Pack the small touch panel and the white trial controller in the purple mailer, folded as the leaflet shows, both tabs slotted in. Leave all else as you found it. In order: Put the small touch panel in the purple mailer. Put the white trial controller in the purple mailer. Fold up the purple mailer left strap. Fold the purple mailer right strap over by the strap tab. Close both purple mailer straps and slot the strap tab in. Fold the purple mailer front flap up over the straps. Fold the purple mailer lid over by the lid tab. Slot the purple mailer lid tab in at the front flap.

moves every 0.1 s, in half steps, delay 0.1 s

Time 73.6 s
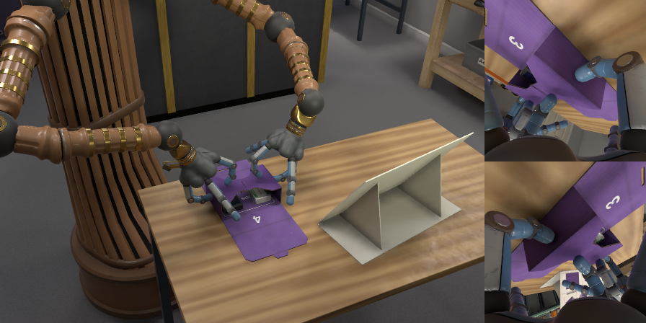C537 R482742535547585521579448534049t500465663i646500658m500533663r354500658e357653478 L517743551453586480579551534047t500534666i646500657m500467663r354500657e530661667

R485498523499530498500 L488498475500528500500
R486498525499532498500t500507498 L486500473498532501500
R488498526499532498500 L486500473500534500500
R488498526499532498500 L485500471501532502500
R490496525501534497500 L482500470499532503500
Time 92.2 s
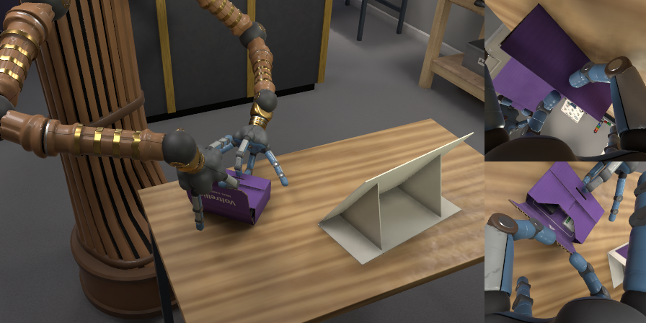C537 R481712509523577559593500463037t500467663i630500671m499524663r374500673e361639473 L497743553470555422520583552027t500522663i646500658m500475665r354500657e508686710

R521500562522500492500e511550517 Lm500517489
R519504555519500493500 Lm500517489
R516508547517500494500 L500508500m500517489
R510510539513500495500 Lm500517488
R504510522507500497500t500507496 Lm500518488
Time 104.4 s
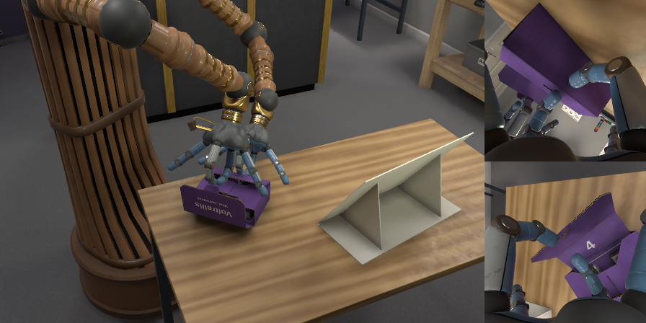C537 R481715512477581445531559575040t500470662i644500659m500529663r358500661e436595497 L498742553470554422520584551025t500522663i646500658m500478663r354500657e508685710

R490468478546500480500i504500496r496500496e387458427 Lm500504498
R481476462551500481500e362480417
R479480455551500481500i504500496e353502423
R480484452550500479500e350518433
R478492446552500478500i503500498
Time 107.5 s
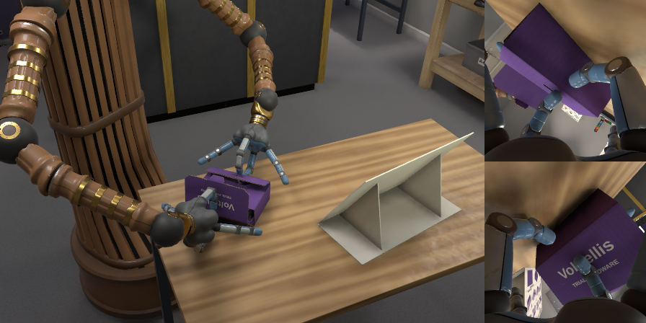C537 R478742505530557576521418553047t500467662i646500658m500533663r354500657e365660482 L497742553470555422520584551024t500522663i646500658m500478663r354500657e508685710

R514498537502500499500 L495494498502502499500
R513490540 L494492496m501502500
R514484542e506494498 L493494494504502499500m501500501
R513476540498500501500m499501501 L493496494507500497500m501498501
R511474534496500501500m499502501 L495498493511500496500m501497502
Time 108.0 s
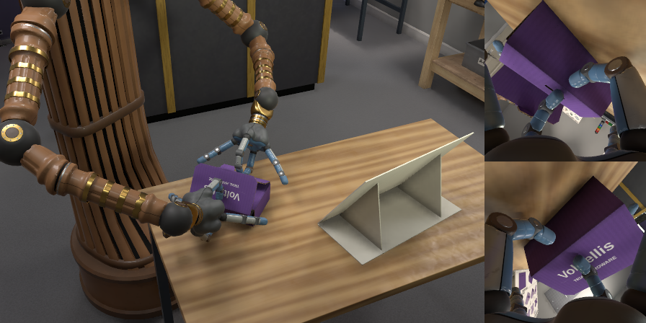C537 R482741515531556577521417552046t500467662i646500658m500532662r354500657e366662483 L497741552469556423521583552020t500522663i646500658m500482661r354500657e509684709

R507486525493500503500 L496502495515500494500m501496503
R503496514491500504500 L497508497515500494500m501494504
R504504509484500504500m500502501 L497510497509500495500m501493505
R504510509481500507500e517462483 L496512500m501493505
R502510510478500508500m500502501e523456481 L496514500500500500500m500493506
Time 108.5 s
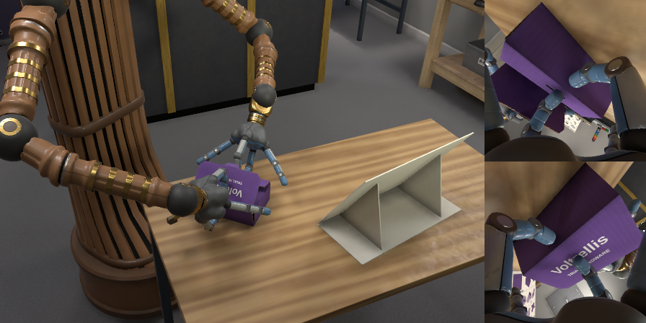C537 R484738520529563572523422559047t500467662i646500658m500533662r354500657e366657480 L497741551472565429524576560021t500522663i646500658m501482660r354500657e513681705

R501510508478500508500m500501501e524458484 L496516500497500503500m500493506
R501508508479500508500 L496516500493500503500m500494507
R503506507481500507500m501500502 L496514500489500504500m500494506
R502508510485500506500 L497514499489500504500m500495506
R502508510487500505500m500501504 L497516499491500504500m500496506e494510500
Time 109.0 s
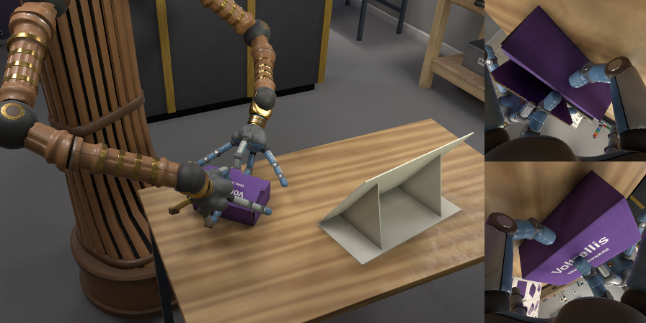C537 R484740521524577559528436572047t500467662i646500658m500533661r354500657e371645476 L496743552470560426522580556025t500522663i646500658m500477662r354500657e511683707

R502508510487500505500m500502505 Lm500497506e499504496
R501508508489500504500m500503506 Lm500499505
Rm500504506 Lm500502503
Lm500503502
Lm499505500
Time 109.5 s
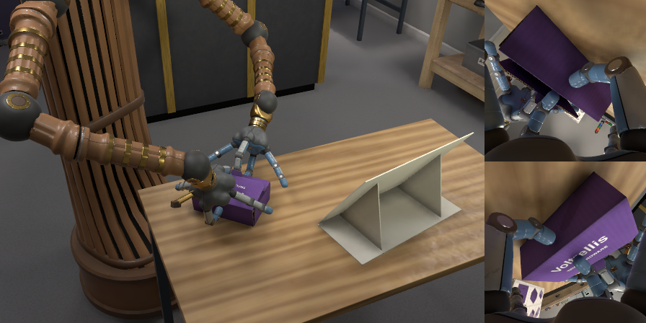C537 R485741522522583552530444577046t500467662i646500658m500532662r354500657e375640474 L497743552469555422521583551030t500522663i646500658m501472666r354500657e509684708

Lm499506499
Lm499507499
Lm499508498
Rm500503502 Lm499509497
R496500495503500501500 Lm499509497
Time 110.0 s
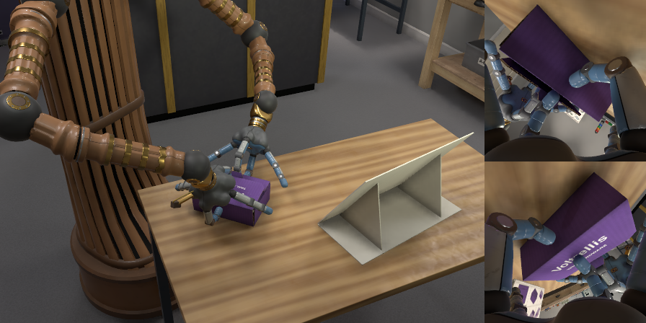C537 R485741522521583552530444577047t500467662i646500658m500533664r354500657e375640474 L497743552469555422521584551029t500522663i646500658m500473666r354500657e509684708

R490496485506500500500 Lm499510496
R488492481514500497500 Lm499511495
R491490482519500493500m500502500e476534509 Lm499512495
R492492484524500491500m501501500 Lm499513494
R492492486528500489500m501500499
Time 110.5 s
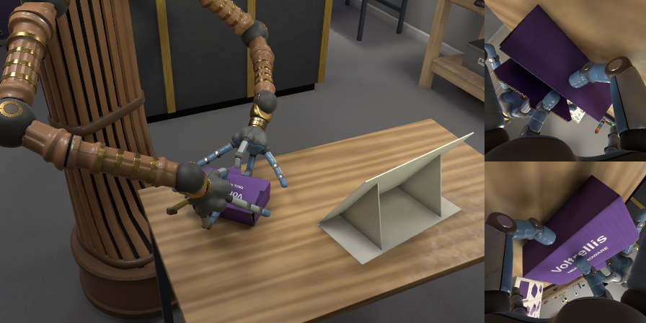C537 R483739519524576561528435570049t500467662i646500658m500536665r354500657e370644475 L496743551469555422521583551029t500522663i646500658m500474666r354500657e509684708

R491494482526500490500m501499499 Lm499514493
R492494478522500492500 Lt500499500m499515492
R486498463515500494500m500498499e493526511
R478500446509500496500e495510504 Lm499516491
R476498441e498502501 Lm499517490
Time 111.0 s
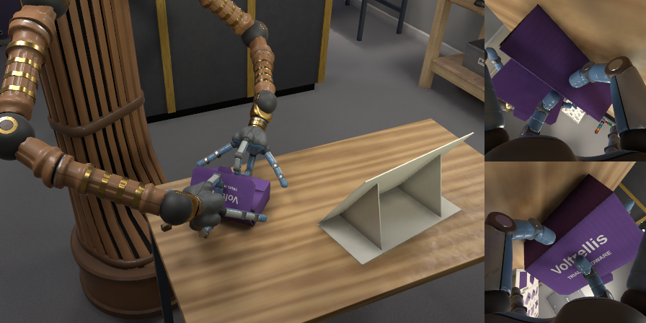C537 R480738511529561574523420556048t500467662i646500658m501534663r354500657e365656480 L496743551469555423521583551029t500522663i646500658m500474665r354500657e509684708

R478496448498500501500e500492496 Lm499518490
R482492458493500503500e501480491 Lm499518489
R484488463489500504500e499474487 Lm499519489
R489488470489500504500e499470487 Lm499520488
R492486478489500504500e502472489 Lm499520487
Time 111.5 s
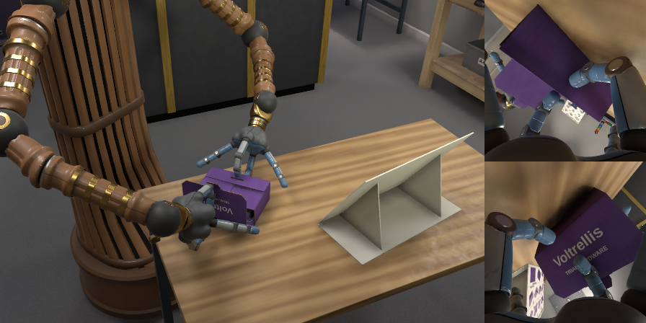C537 R475736498528564571524423559047t500467662i646500658m500534663r354500657e363653478 L496743551469556423521583551029t500522663i646500658m500474665r354500657e509684708

R492468484483500506500e497454482 Lt500498501m499521487
R493446488476500509500 Lm499521486
R494420489467500515500e488418475 Lm499522486
R496400491460498517500e492422479 Lm499523485
R509404518453498518500e518410480 Lt500498500m499523484
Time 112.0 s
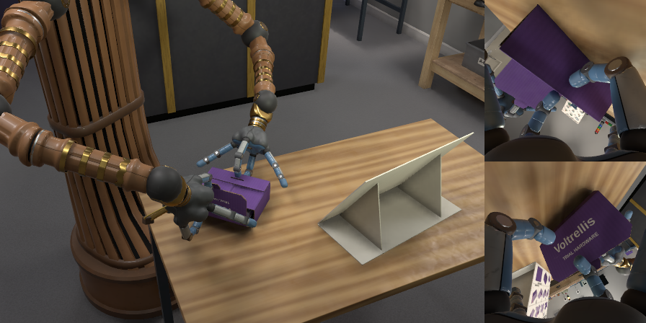C537 R473722493522581555531441575047t500467662i646500658m500534663r354500657e359637473 L496743551469556423521583552029t500522663i646500658m500474665r354500657e510684708

R522420554453500518500e555388481 Lm499524483
R529444570461500515500
R527464565471498513500 Lm499525482
R516482541484498508500 Lt500497500
R504492516 Lm499526481
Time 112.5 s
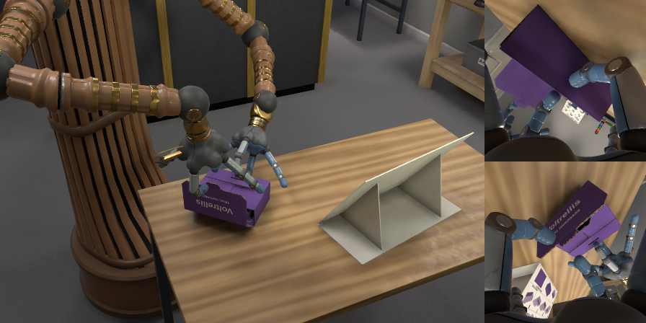C537 R478707505509597523536476590047t500467662i646500658m500534663r354500657e371612469 L496743552469556423521583552029t500522663i646500658m500474665r354500657e510684708

Lm499526480
Lm499527480
Rm500498500
R500502500507500497500t500506501m500492500 Lm499527480
R499504498515500494500t500511501m500488500
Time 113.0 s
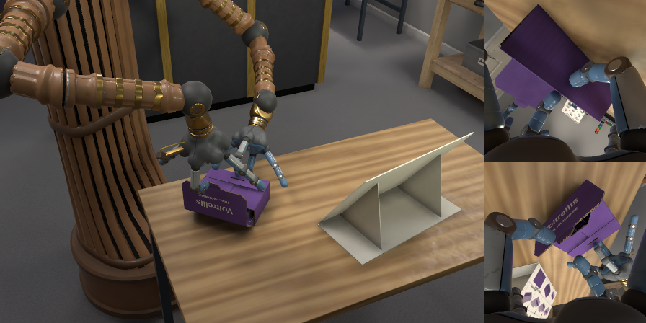C537 R478706506508597523536476590046t500467662i646500658m500533663r354500657e374611469 L496743552469556423521583552027t500523664i646500658m500476663r354500657e510684708

R496508495524500491500t500510500m500488500e464552501
R495510493533500485500m500494499e455570504 Lt500496498m499527480
R495512493539502483500t500506499m500494499e452584509
R495514493540502483500t500505500e459594516
R496514495540500483500t500501499i499500501m500497498r502500502e467594521 Lt500495498
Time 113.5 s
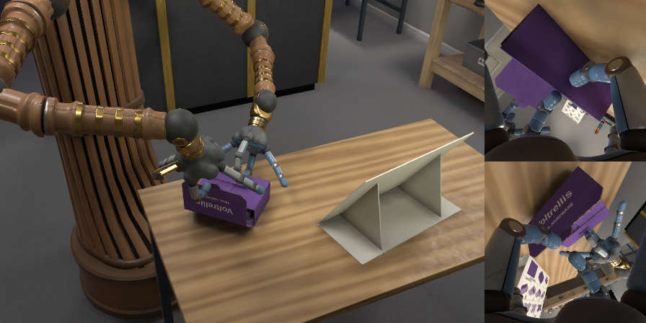C537 R478709505519585548532448579021t500479663i646500658m500520663r354500657e363625470 L496743552470556423521583552027t500523664i646500658m500477663r354500657e510684708

R496514495539500485500t500501500i501500500m500499500r501500500e477588524
R496512495534502487500t500501499i499500500m500498499r501500501e487572522 Lm500527480
R497508499524502491500t500504498i497500503m500496498r502500502 Lt500494497
R499510503513500495500t500505497i493500506m500493496r505500504
R501514504t500499501i503500497m500501501r497500497
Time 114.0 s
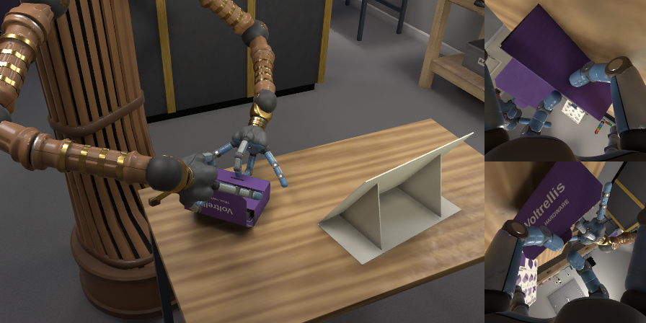C537 R477711505529565571525424560013t500483661i642500661m500516661r357500660e357646476 L496743551470556423521583552027t500523664i646500658m500477663r354500657e510684708

R503518507t500498502
R503520507i505500496 Lt500493497
R501522508498500501500i505500496r498500498
R500524506496500501500i505500496 Lm500528481
R500528506493500503500m500500501e510498498
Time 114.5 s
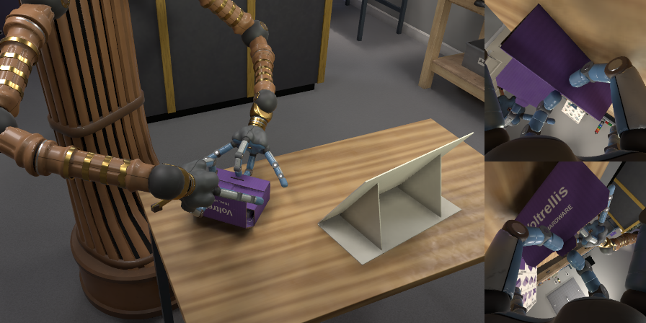C537 R478716506528564571524423560016t500482662i644500660m500518662r354500658e358650477 L496743551469556423521583552026t500522663i646500658m500477663r354500657e510684708

R502528506489500504500e511490496 Lm500528480
R501526504487500505500e511490496 Lt500494497
R501522504485500506500e511484494 Lt500494497
R499520503483500506500e512478491
R500516500483500506500 Lt500494497
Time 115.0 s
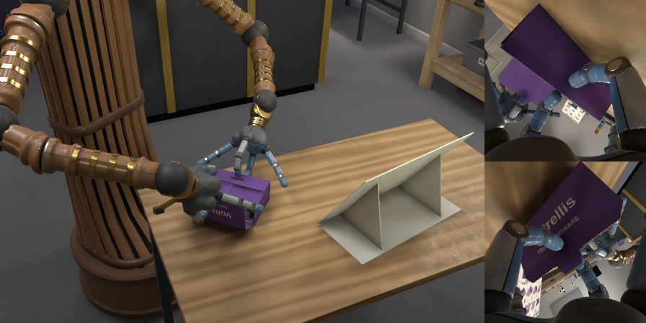C537 R478724507525573564527432568016t500482662i646500658m500518663r354500658e360648477 L496743551469556423521583552025t500522663i646500658m500478663r354500657e510684708

R499514503483500506500
R501512502481500507500
R501510502481500507500
R500510500481500507500
R498510501483500506500
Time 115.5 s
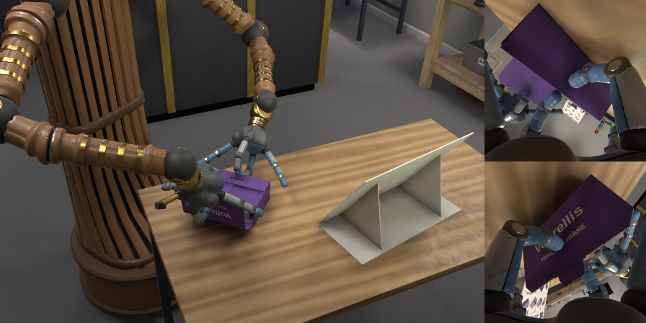C537 R478728506520584551531445578016t500482662i646500658m500518663r354500657e363642474 L496743551469556423521583552024t500521663i646500658m500478663r354500657e510684708

R498512501485500506500e519474493 Lm501528479
R501514502487500505500e521476494
R500514500487500505500
R498514501489500504500
R501512502489500504500 Lt500495498
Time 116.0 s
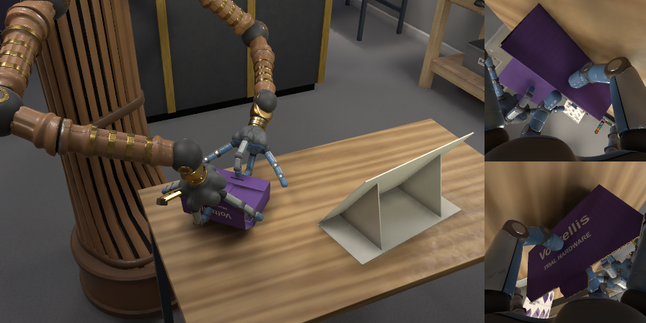C537 R478733505516591539534458584016t500482662i646500658m500518663r354500657e368635472 L496743551469556423521583552024t500521662i646500658m500478663r354500657e510684708

R501512502491500504500
R498510501493500503500
R498506501
hold
R500492500504500499500
